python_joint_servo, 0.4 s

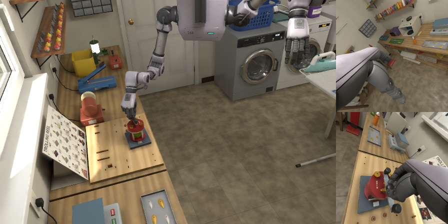R joints 6 13 106 12 -75 4, 512 -333 182, 0 1 -100, 100 -1 0, 15, tips 15 30 124, 22 60 125, 5 61 125, -11 40 60, -27 38 54. L joints -23 142 75 -27 43 166, 592 425 635, 0 0 -100, -100 0 0, 96, tips 15 12 123, 26 -105 124, 5 -106 125, -16 -106 122, -40 -102 103. Torso joints 754. Base. Camera 1687 240 1127, -77 -24 -59, -24 97 -7
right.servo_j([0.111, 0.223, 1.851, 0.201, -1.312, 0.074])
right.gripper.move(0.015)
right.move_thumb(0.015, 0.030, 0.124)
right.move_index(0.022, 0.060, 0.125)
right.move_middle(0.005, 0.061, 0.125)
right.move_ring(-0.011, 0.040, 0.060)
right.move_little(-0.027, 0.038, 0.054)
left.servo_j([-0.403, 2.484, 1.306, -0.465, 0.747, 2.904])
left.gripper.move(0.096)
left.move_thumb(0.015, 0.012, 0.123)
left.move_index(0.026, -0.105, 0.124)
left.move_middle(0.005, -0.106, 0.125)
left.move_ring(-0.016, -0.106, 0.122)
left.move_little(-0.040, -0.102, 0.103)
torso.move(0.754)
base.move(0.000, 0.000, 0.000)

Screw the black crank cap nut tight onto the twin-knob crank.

right.servo_j([0.201, -0.038, 1.674, -0.521, -1.440, 0.823])
right.gripper.move(0.000)
right.move_thumb(0.017, 0.048, 0.118)
right.move_index(0.021, 0.048, 0.121)
right.move_middle(0.005, 0.051, 0.121)
right.move_ring(-0.011, 0.041, 0.057)
right.move_little(-0.027, 0.039, 0.052)
left.servo_j([-0.403, 2.483, 1.308, -0.466, 0.746, 2.905])
